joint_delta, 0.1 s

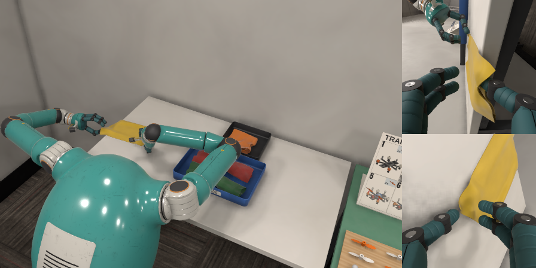R joints 112 37 -72 119 48 -72 66, 473 135 31, 47 49 -73, 51 53 68, 26, tips 0 -22 146, 12 21 147, -12 21 147. L joints 37 88 -30 76 2 81 64, 482 368 18, 20 -98 -7, -1 7 -100, 26, tips 0 22 145, 12 -21 146, -12 -21 146. Torso joints 320. Base. Camera -632 -590 1163, 71 29 -64, 42 -91 5

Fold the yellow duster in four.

R502495501491502502496501t500500500i500500500m500500500 L489505503514506492492490t500492498i500506499m500506499 B500500500
